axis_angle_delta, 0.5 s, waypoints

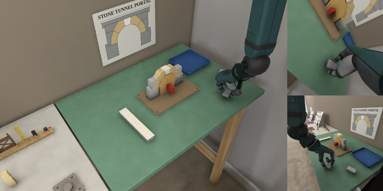R 237 -369 22, -27 -17 -95, 78 -61 -11, 11, tips 15 29 124, 16 66 125, 6 43 69. Base. Camera 360 356 655, 22 -69 -69, -97 -25 -5

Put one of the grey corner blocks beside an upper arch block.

position: -0.2 -0.2 0.1; rotation: 0.32 -0.40 -0.86 37.4; gripper: 0.0; thumb: 0.1 0.4 -0.1; index: 0.0 -0.4 -0.1; middle: 0.0 0.0 0.0
base: 0.0 0.0 0.0
